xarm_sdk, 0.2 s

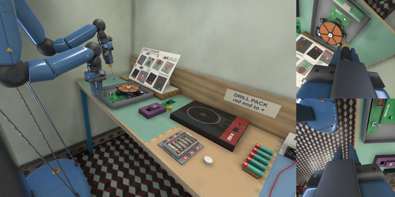R 349 -138 972, 0 0 -100, 99 15 0, 24. L 534 76 1086, 21 -8 -98, -37 92 -15, 30. Base. Camera 80 -840 1295, 61 66 -43, 76 -65 7
right.set_servo_cartesian([348.9, -137.9, 971.9, 179.8, 0.1, 98.4])
right.set_gripper_position(217)
left.set_servo_cartesian([533.9, 76.0, 1085.9, -171.2, 9.4, -156.3])
left.set_gripper_position(271)
base.move(0.0, 0.0, 0.0)

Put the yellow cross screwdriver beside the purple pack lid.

right.set_servo_cartesian([349.4, -138.2, 971.5, 179.8, 0.1, 98.4])
left.set_servo_cartesian([519.0, 71.6, 1088.5, -168.9, 4.1, -145.3])
left.set_gripper_position(2)
